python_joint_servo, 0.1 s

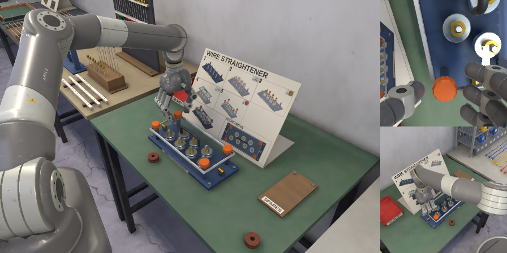R joints -74 67 -61 76 35 83 169, 556 441 95, 0 0 -100, -100 4 0, 47, tips 0 -36 176, 30 34 178, 0 35 178, -30 34 178. Torso joints 765. Base. Camera 161 -420 725, 37 71 -60, 88 -48 -4
arm.servo_j([-1.299, 1.164, -1.061, 1.326, 0.604, 1.450, 2.943])
arm.gripper.move(0.047)
arm.move_thumb(0.000, -0.036, 0.176)
arm.move_index(0.030, 0.034, 0.178)
arm.move_middle(0.000, 0.035, 0.178)
arm.move_ring(-0.030, 0.034, 0.178)
torso.move(0.765)
base.move(0.000, 0.000, 0.000)

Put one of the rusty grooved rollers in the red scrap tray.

arm.servo_j([-1.319, 1.171, -1.120, 1.327, 0.612, 1.509, 2.914])
arm.gripper.move(0.048)
arm.move_thumb(0.000, -0.037, 0.176)
